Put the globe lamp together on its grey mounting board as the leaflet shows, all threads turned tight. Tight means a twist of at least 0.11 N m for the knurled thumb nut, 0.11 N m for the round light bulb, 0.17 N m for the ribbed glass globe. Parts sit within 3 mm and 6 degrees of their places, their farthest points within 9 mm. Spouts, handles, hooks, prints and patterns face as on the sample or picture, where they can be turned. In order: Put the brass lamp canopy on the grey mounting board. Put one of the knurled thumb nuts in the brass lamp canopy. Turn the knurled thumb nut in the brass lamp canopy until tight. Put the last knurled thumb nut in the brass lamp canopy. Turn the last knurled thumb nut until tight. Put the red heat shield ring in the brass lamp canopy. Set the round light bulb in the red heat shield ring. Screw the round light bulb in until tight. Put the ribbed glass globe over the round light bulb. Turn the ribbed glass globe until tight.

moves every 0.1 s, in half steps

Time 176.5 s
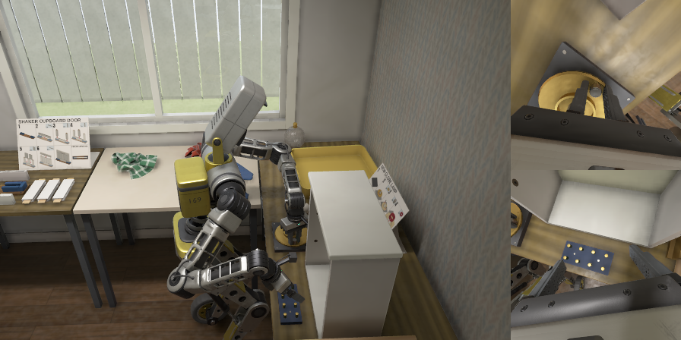C533 R524766486550582528549500413110e436757484 L534796572500600500411500454026e521731642

L500500500500412500500
L500500500500392500500
L500500500500390500500
L500500500500390500500
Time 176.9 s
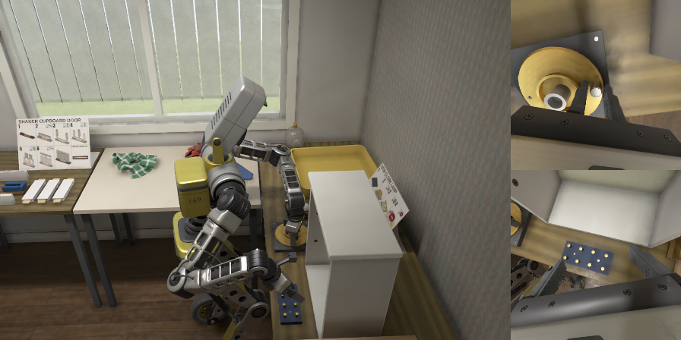C533 R524766486550582528549500413110e436757484 L534796572500600500473500404026e520734643

L500500500500388500500
L500500500500388500500e492526500
L500500500500388500500
L500502500500388500500
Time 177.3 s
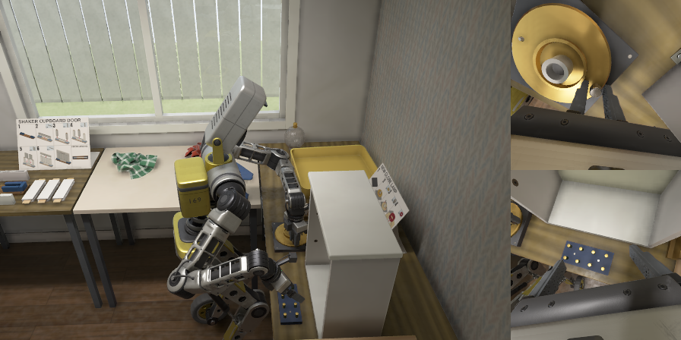C533 R524766486550582528549500413110e436758484 L534796572500600500553500415026e519739643

L498500500500388500500
L500500500500388500500
L500500498500394500500
L500500500500420500500
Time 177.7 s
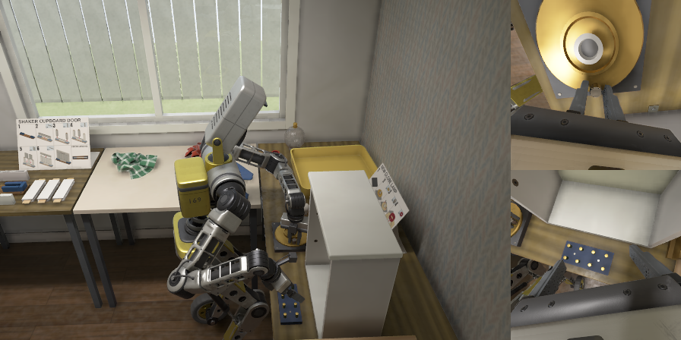C533 R524766486550582528549500413110e436758484 L534797572500600500595500470026e517744642

L500500500500452500500
L500500500500478500500
hold
hold
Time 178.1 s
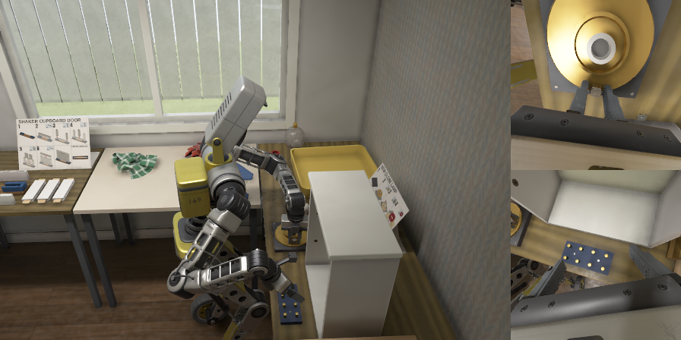C533 R524766486550582528549500413110e436758484 L534796572500600500600500492026e516745642

L500500500500502500484
hold
hold
hold
L500500500500508500500
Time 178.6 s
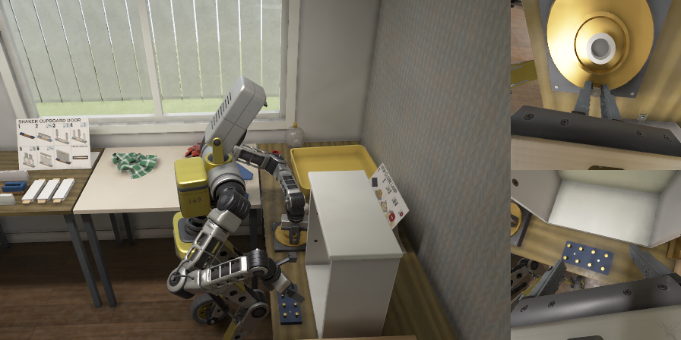C533 R524766486550582528549500413110e436758484 L534796572500600500600500491017e516745642

L500500500500546500500
L500500500500586500500
L500500500500606500500
L500500500500610500500
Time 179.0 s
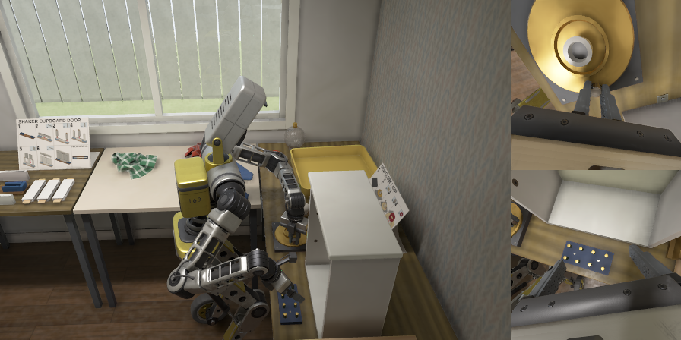C533 R524766486550582528549500413110e436758484 L534796572500600500582500442017e518742642

L500500500500612500500
L500502500500612500500
L500502500500612500500
L500502500500612500500
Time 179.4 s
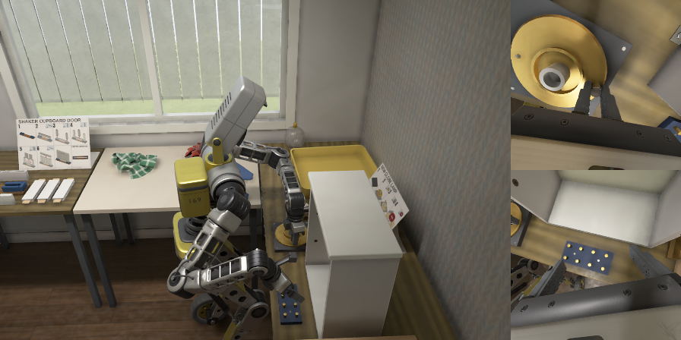C533 R524766486550582528549500413110e436758484 L534796572500600500513500401017e520737643

L500502500500612500500
L500502500500612500500
L500502500500612500500
L500502500500606500500
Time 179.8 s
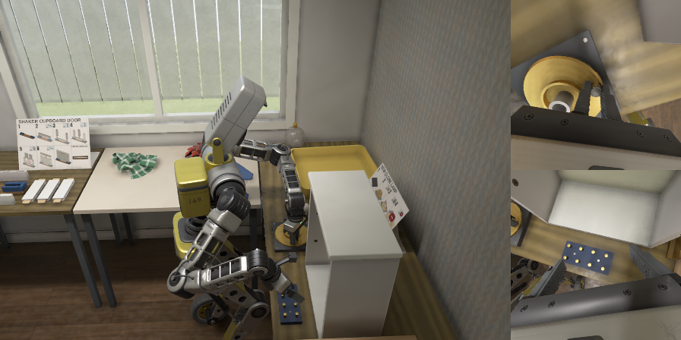C533 R524766486550582528549500413110e436758484 L534796572500600500436500423017e521732642

L500502500500580500500
L500502500500548500500
L500502500500522500500
hold
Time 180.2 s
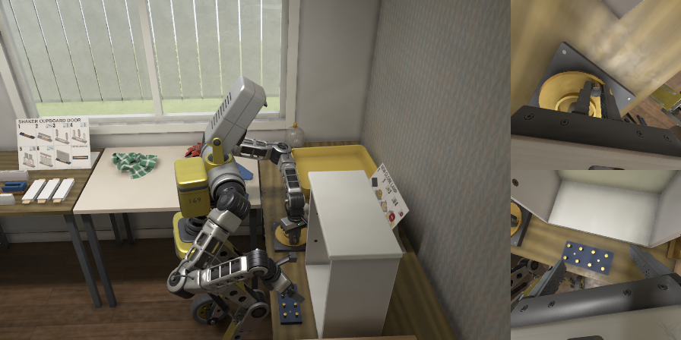C533 R524766486550582528549500413110e436758484 L534796572500600500410500456017e521731642

hold
L500502500500498500510
L500500500500498500509
hold
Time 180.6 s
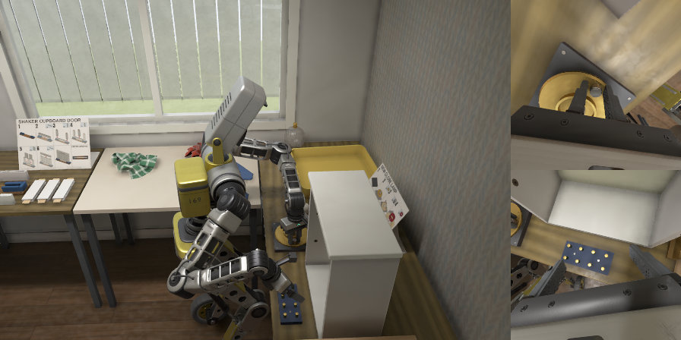C533 R524766486550582528549500413110e436758484 L534797572500600500410500456026e521731642

L500500500500500500500
L502500500500492500500
L502500500500454500500
L500500500500412500500
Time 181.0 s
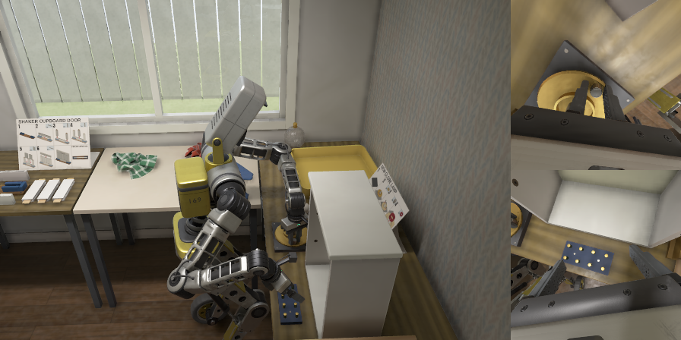C533 R524766486550582528549500413110e436758484 L534797572500600500417500444026e521731642

L500500500500392500500
L500500500500390500500
L500500500500388500500
L500500500500388500500e492526500
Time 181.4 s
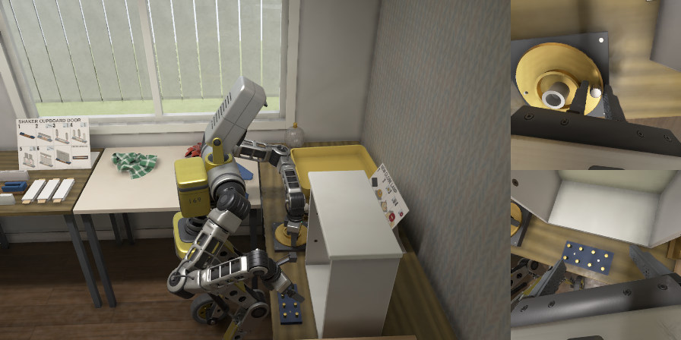C533 R524766486550582528549500413110e436758484 L534797572500600500483500401026e520735643

L498500500500388500500
L500500500500388500500
L500500500500388500500
L498500500500388500500
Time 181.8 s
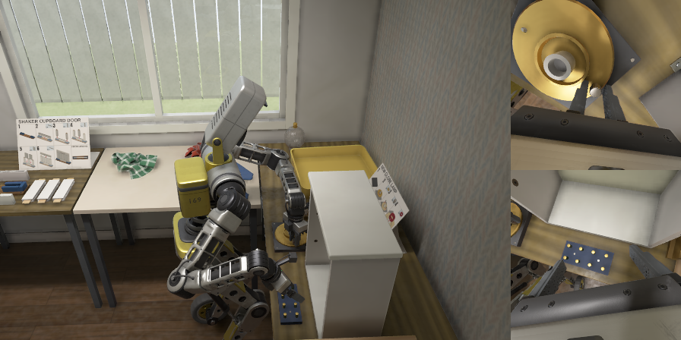C533 R524766486550582528549500413110e436758484 L534797572500600499561500421026e518740643

L500500500502388500500
L500500500500394500500
L500500500500420500500
L500500500500452500500
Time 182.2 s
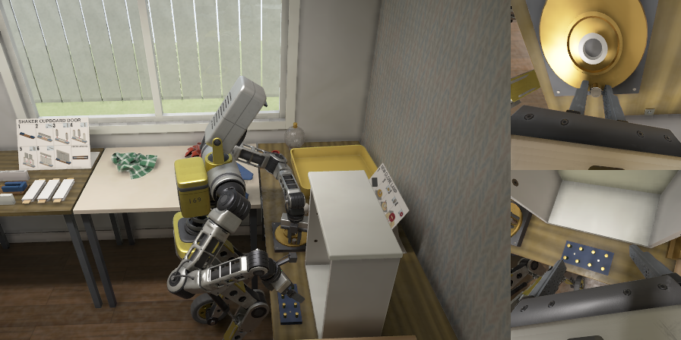C533 R524766486550582528549500413110e436758484 L534796572500600500598500483026e517745642

L500502498500478500500
hold
hold
L500498500500502500483
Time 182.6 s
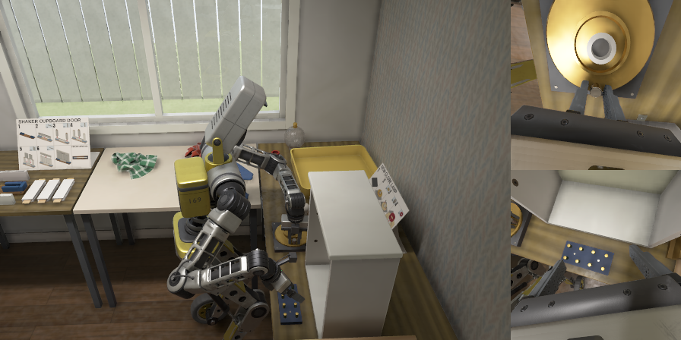C533 R524766486550582528549500413110e436758484 L534797572500600500600500492026e516745642

hold
hold
hold
L500500500500508500500
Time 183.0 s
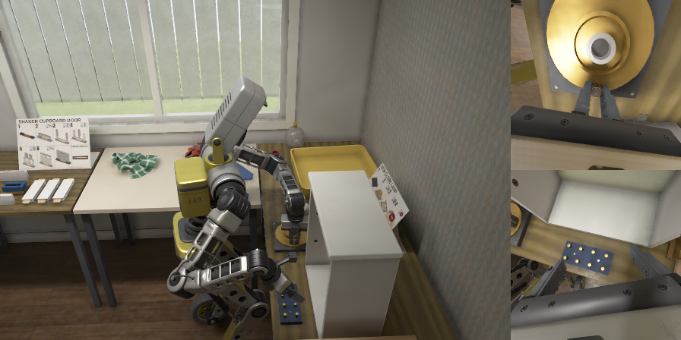C533 R524766486550582528549500413110e436758484 L534797572500600500600500491017e516745642

L500500500500546500500
L500500500500586500500
L500500500500606500500
L500500500500610500500
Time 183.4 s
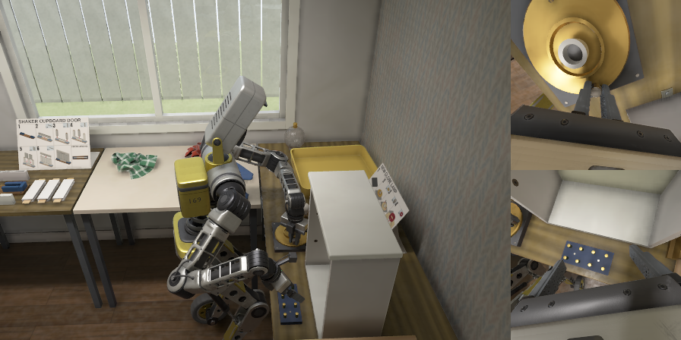C533 R524766486550582528549500413110e436758484 L534797572500600500576500435017e518742642

L500500500500612500500
L502500500500612500500
L502500500500612500500
L502500500500612500500
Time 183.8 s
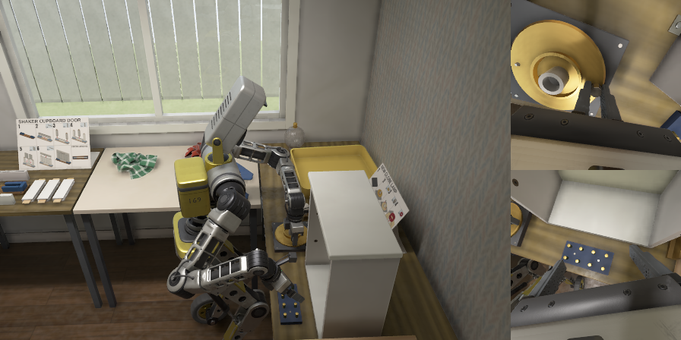C533 R524766486550582528549500413110e436758484 L534797572500600500503500400017e520737643

L502500500500612500500
L502500500500612500500
L502500500500612500500
L502500500500606500500
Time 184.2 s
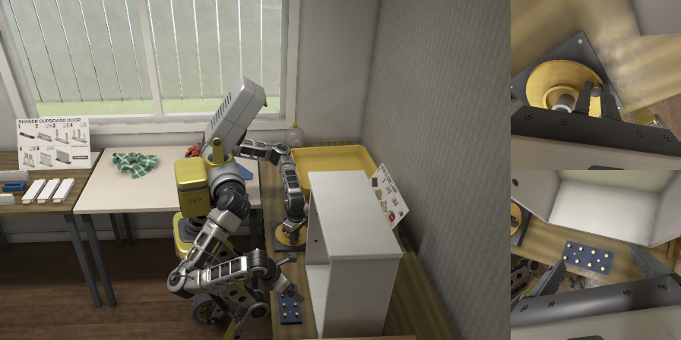C533 R524766486550582528549500413110e436758484 L534797572500600500428500430017e521733643

L502500500500578500500
L502500500500548500500
L500500500500522500500
L500500500500506500510
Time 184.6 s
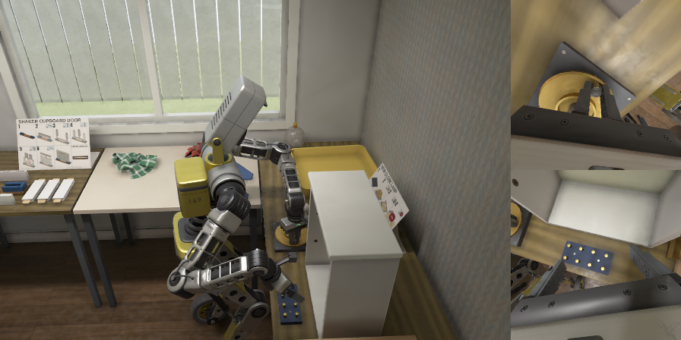C533 R524766486550582528549500413110e436758484 L534797572500600500410500456020e521731642

L500500500500500500509
L500500500500492500500
L500500500500454500500
L500500500500412500500
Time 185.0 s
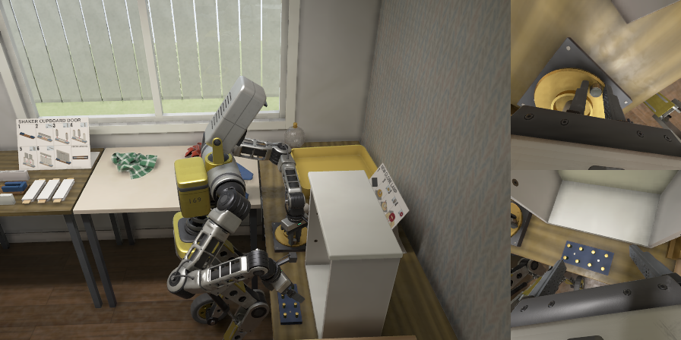C533 R524766486550582528549500413110e436758484 L534797572500600500423500436026e521731642

L500500500500392500500
L500500500500388500500
L500500500500388500500
L500500500500388500500
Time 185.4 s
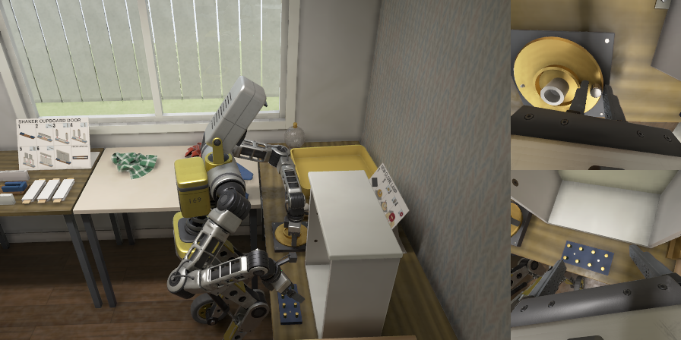C533 R524766486550582528549500413110e436758484 L534797572500600500494500400026e520735643

L500500498500386500500
L500500500502386500500
L500500500500388500500e490528498
L500500500500392500500
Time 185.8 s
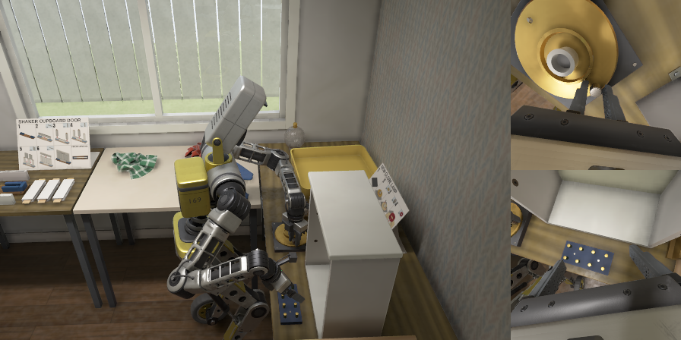C533 R524766486550582528549500413110e436757484 L534797572500600500570500429026e519740643

L500500500500408500500
L500500500500432500500
L500500500500462500500
hold
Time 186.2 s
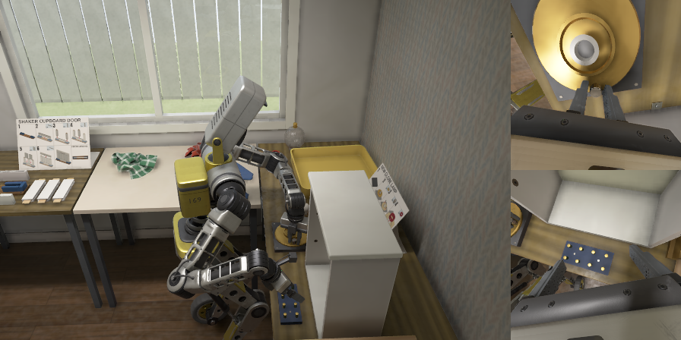C533 R524766486550582528549500413110e436757484 L534797572500600500593500464026e517743642

hold
L500500500500502500484
hold
hold
hold
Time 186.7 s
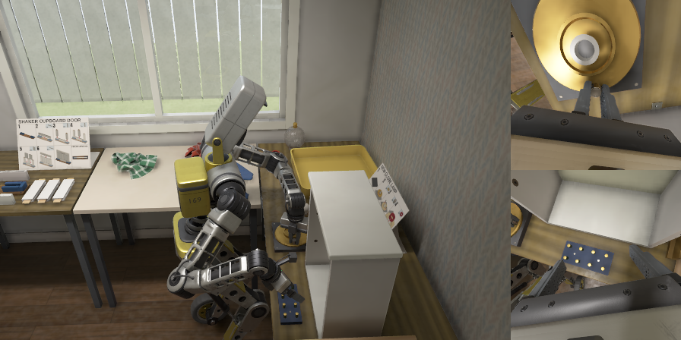C533 R524766486550582528549500413110e436757484 L534797572500600500593500463017e517743642

L500500500500506500500
L500500500500540500500
L500500500500576500500
L500500500500594500500
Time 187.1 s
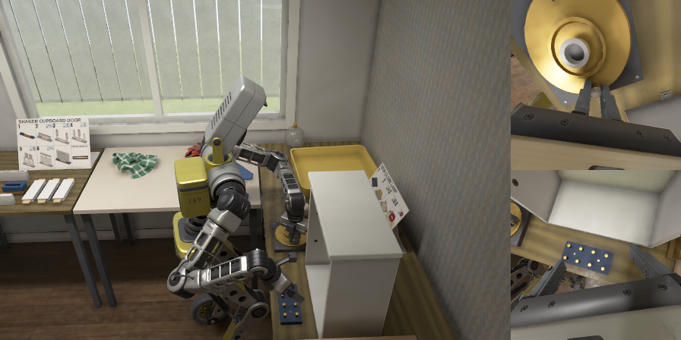C533 R524766486550582528549500413110e436757484 L534797572500600500579500438017e518741642

L500500500500596500500
L500500500500598500500
L500500500500594500500
L500500500500570500500
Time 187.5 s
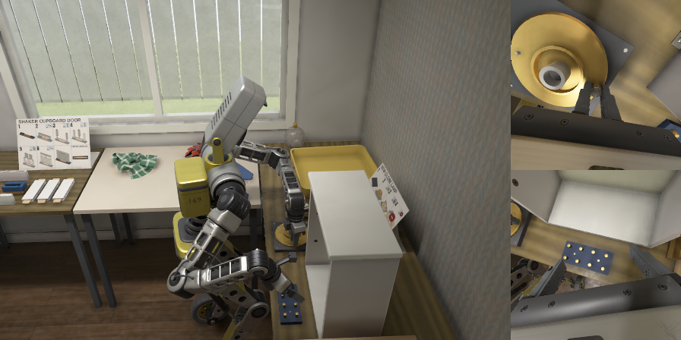C533 R524766486550582528549500413110e436757484 L534797572500600500520500402017e519737643

L500500500500544500500
L500500500500522500500
hold
hold
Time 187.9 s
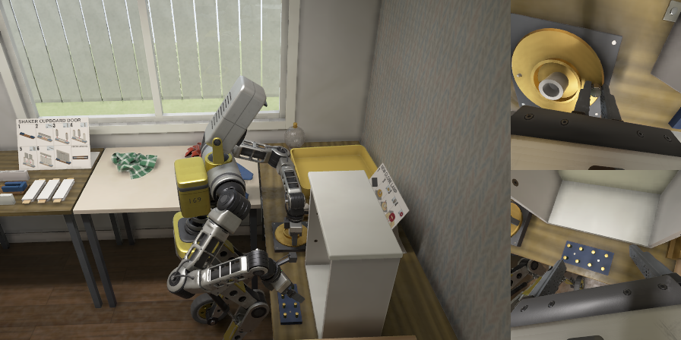C533 R524766486550582528549500413110e436757484 L534797572500600500499500400017e520736643

L500500500500546500500
L500500500500592500500
L500500500500610500500
L500498500500608500500
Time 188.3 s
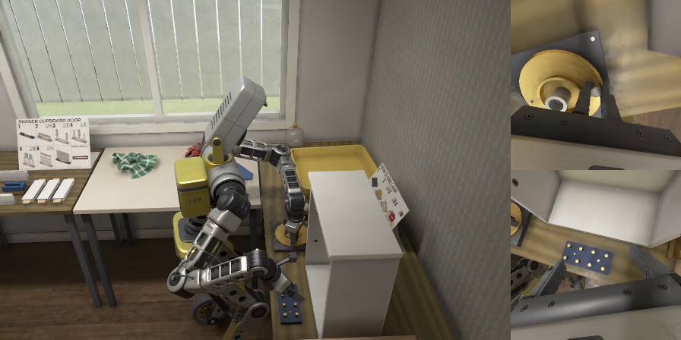C533 R524766486550582528549500413110e436757484 L534797572500600500448500414017e521733642

L500498500500594500500
L500498500500572500500
L500498500500542500500
L500498500500514500510
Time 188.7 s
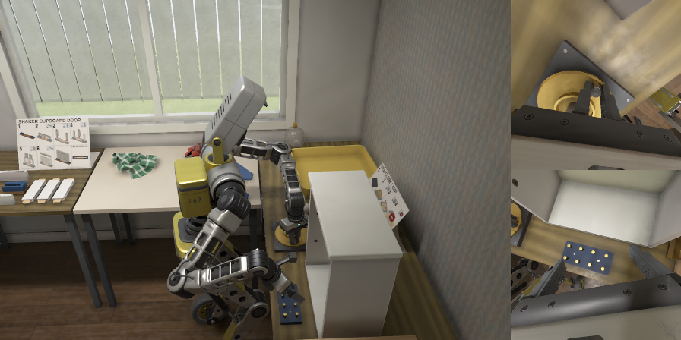C533 R524766486550582528549500413110e436757484 L534797572500600500412500453017e521731642

L500498500500502500509
hold
hold
L500502500500492500500
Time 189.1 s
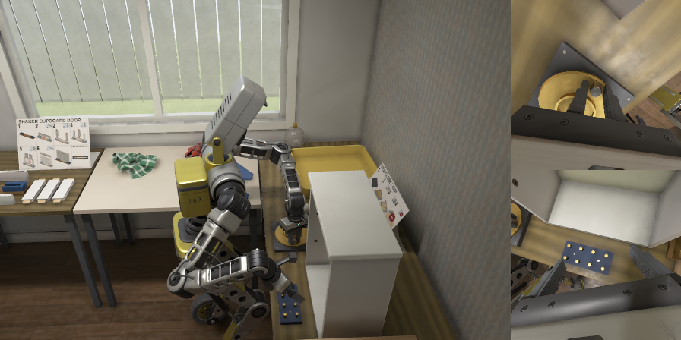C533 R524766486550582528549500413110e436757484 L534796572500600500411500454026e521731642

L500502500500454500500
L500500500500412500500
L502500500500390500500
L500500500500388500500
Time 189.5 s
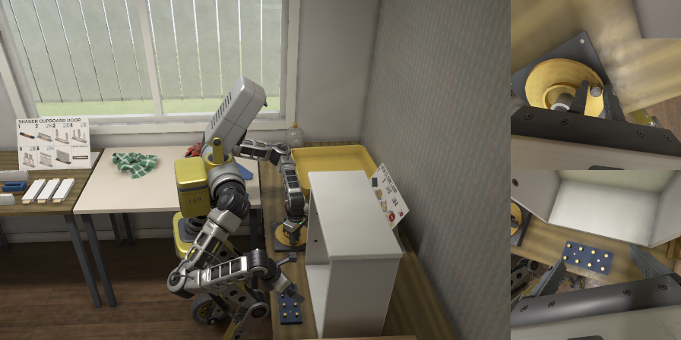C533 R524766486550582528549500413110e436757484 L534797572500600500448500415026e521733642

L500500500500388500500
L500500500500390500500
L500500500500404500500
L500500500500426500500
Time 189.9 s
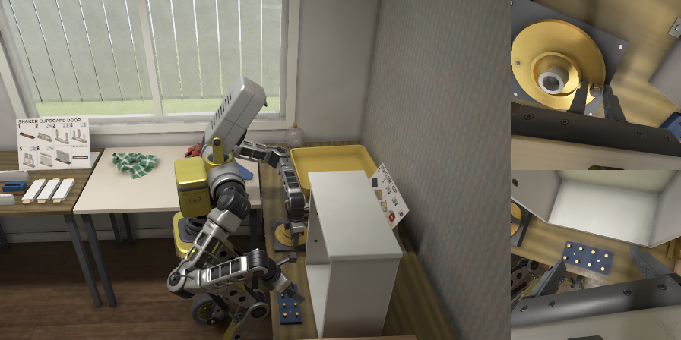C533 R524766486550582528549500413110e436757484 L534797572500600500523500403026e520737643

L500500500500458500500
L500500500
hold
L500500500500500500484
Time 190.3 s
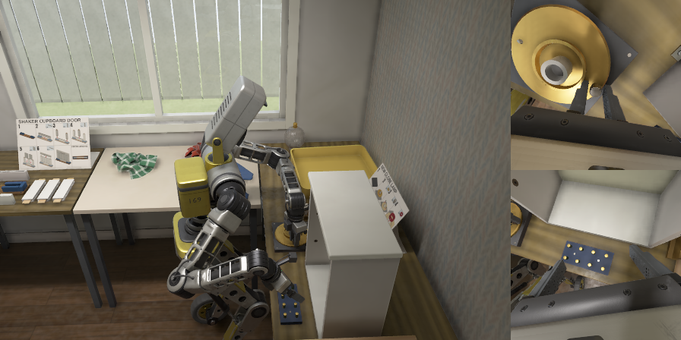C533 R524766486550582528549500413110e436757484 L534797572500600500541500409026e519738643

hold
hold
hold
L500500500500506500500
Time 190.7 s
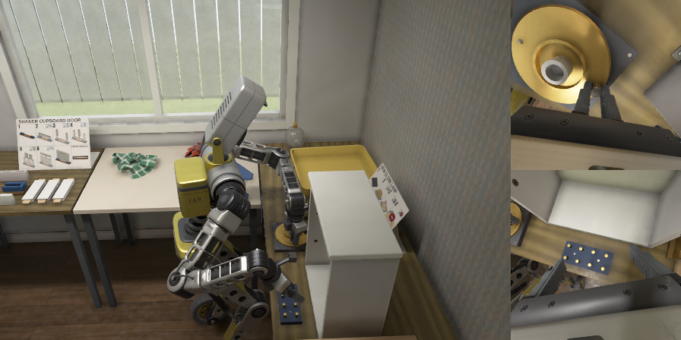C533 R524766486550582528549500413110e436757484 L534797572500600500540500408017e519738643

L500500500500536500500
L500500500500564500500
L500500500500558500500
L500500500500534500500
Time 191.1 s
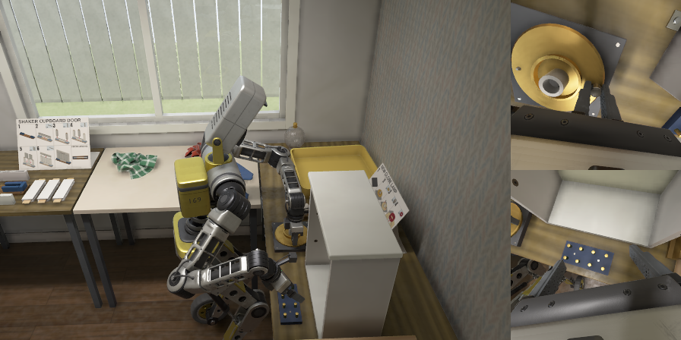C533 R524766486550582528549500413110e436757484 L534797572500600500505500400017e520736642

L500500500500516500500
hold
hold
L500500500500544500500
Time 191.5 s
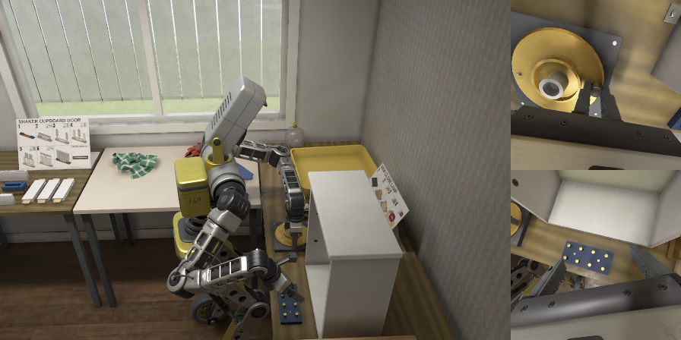C533 R524766486550582528549500413110e436757484 L534797572500600500497500400017e520735642

L500500500500592500500
L500500500500610500500
L500500500500610500500
L500500500500596500500
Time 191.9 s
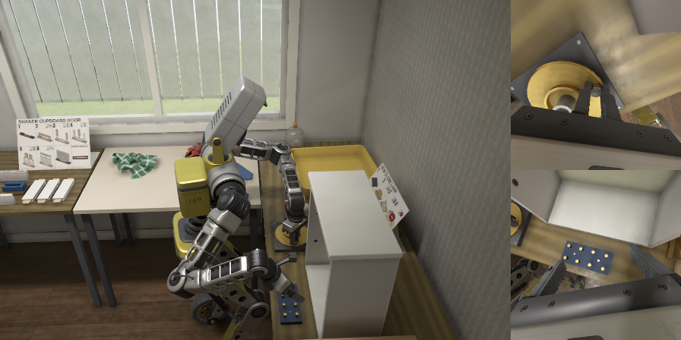C533 R524766486550582528549500413110e436757484 L534797572500600500427500432017e521732642

L500500500500576500500
L500500500500544500500
L500500500500516500510
L500500500500502500509
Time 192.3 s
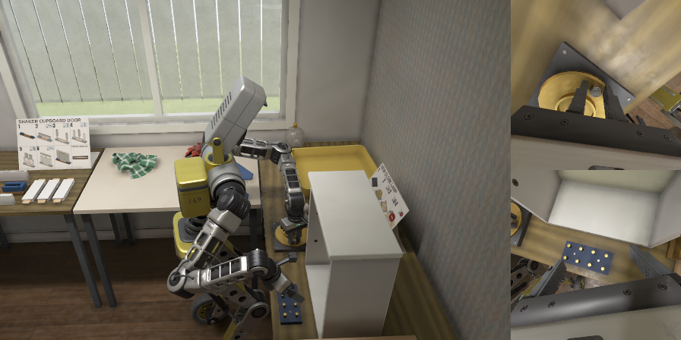C533 R524766486550582528549500413110e436757484 L534797572500600500411500454027e521730642

L500500500500492500500
L500500500500452500500
L500500500500412500500
L500500500500392500500
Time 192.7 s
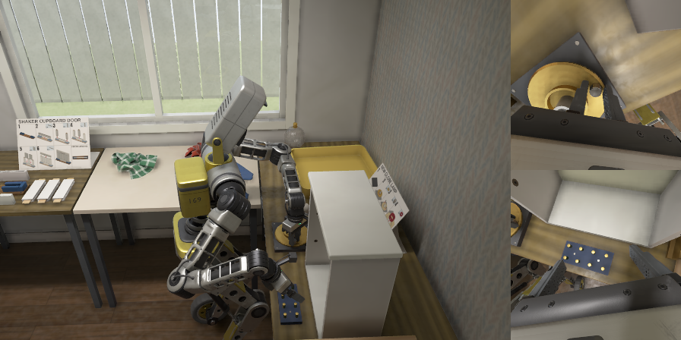C533 R524766486550582528549500413110e436757484 L534797572500600500439500421026e521732642

L500500500500388500500
L500500500500388500500e492526502
L500500502500390500500
L500500500500406500500
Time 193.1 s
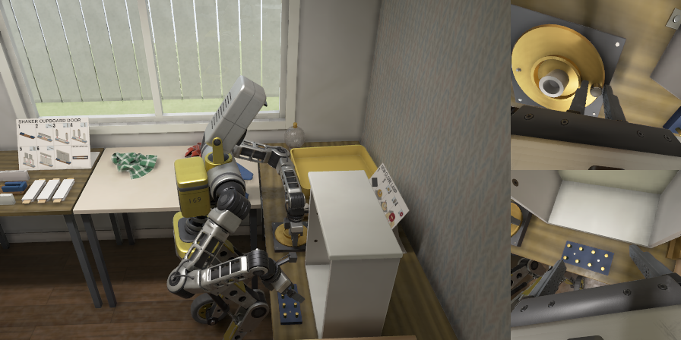C533 R524766486550582528549500413110e436757484 L534797572500600500515500401026e520736643

L500500498500430500500
L500500498500462500500
L500500500500486500500
hold
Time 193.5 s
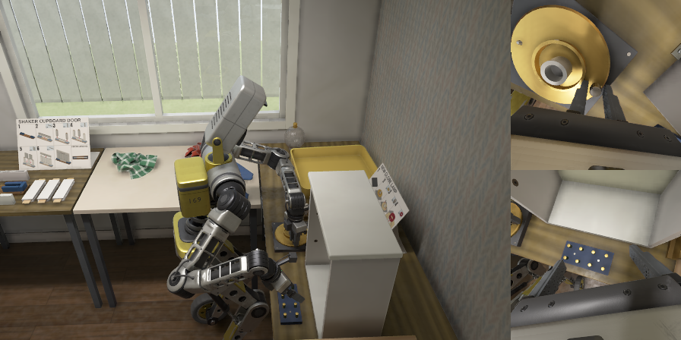C533 R524766486550582528549500413110e436757484 L534796572500600500539500408026e519738643

L500500500500500500483
hold
hold
hold
L500500500500506500500
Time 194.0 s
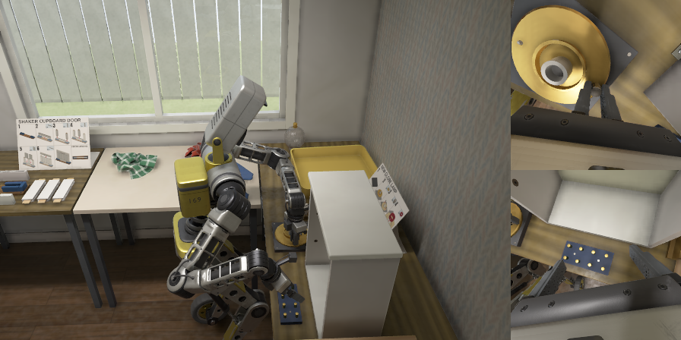C533 R524766486550582528549500413110e436757484 L534796572500600500539500408017e519738643

L500500500500536500500
L500500500500562500500
L500500500500554500500
L500500500500532500500
